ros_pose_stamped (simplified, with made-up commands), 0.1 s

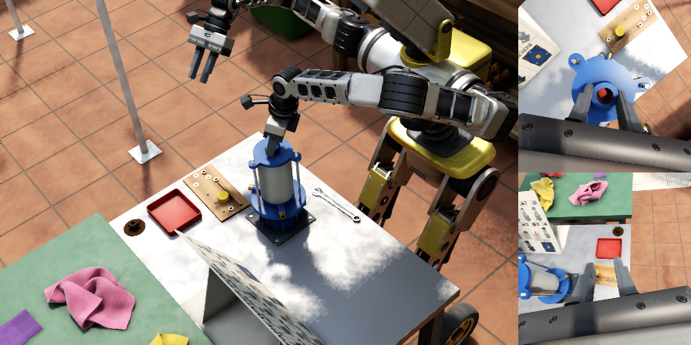R 413 -417 361, 68 18 -71, 26 -97 0, 28. L 389 -149 283, 15 -21 -97, -81 -59 0, 35. Base. Camera 1080 853 1438, -38 -59 -71, -78 62 -10
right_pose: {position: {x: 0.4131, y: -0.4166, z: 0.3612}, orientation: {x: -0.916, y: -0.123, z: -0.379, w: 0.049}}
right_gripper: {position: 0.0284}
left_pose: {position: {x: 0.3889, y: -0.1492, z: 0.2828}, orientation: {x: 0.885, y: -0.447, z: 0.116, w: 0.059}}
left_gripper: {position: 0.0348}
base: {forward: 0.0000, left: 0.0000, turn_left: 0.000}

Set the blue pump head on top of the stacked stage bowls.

right_pose: {position: {x: 0.4129, y: -0.4166, z: 0.3615}, orientation: {x: -0.916, y: -0.123, z: -0.379, w: 0.049}}
left_pose: {position: {x: 0.3894, y: -0.1484, z: 0.2823}, orientation: {x: 0.885, y: -0.448, z: 0.117, w: 0.057}}
left_gripper: {position: 0.0000}
base: {forward: 0.0001, left: 0.0000, turn_left: 0.000}
